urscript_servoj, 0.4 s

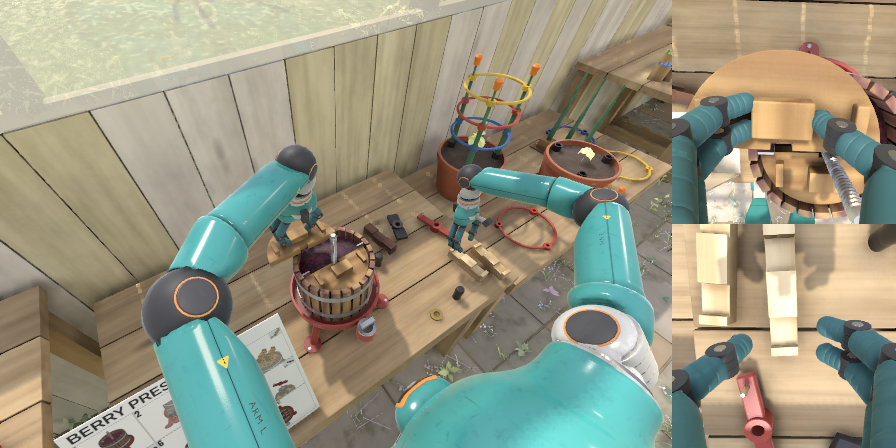R joints 71 84 -67 79 97 -85 -82, 442 -498 96, -26 -1 -97, -5 100 0, 49, tips 0 -33 145, 12 33 147, -12 33 147. L joints 134 34 -100 68 -68 77 -33, 596 -1 321, 19 1 -98, -2 -100 -1, 41, tips 0 28 145, 12 -30 146, -12 -30 146. Torso joints 427. Base. Camera 136 176 905, 56 -35 -75, -54 -84 -1
servoj([1.2473, 1.4692, -1.1779, 1.3778, 1.6974, -1.4909, -1.4321]) # right
rq_move(156) # right
set_thumb([0.000, -0.033, 0.145]) # right
set_index([0.012, 0.033, 0.147]) # right
set_middle([-0.012, 0.033, 0.147]) # right
servoj([2.3363, 0.5897, -1.7476, 1.1873, -1.1914, 1.3418, -0.5805]) # left
rq_move(172) # left
set_thumb([0.000, 0.028, 0.145]) # left
set_index([0.012, -0.030, 0.146]) # left
set_middle([-0.012, -0.030, 0.146]) # left
set_torso([0.427])
set_base([0.000, 0.000, 0.0000])

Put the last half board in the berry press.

servoj([1.2502, 1.4743, -1.1755, 1.3827, 1.6986, -1.4925, -1.4304]) # right
servoj([2.3468, 0.4445, -1.7411, 1.1117, -1.1816, 1.3395, -0.4966]) # left
rq_move(203) # left
set_thumb([0.000, 0.003, 0.136]) # left
set_index([0.012, -0.009, 0.141]) # left
set_middle([-0.012, -0.009, 0.140]) # left
set_torso([0.426])
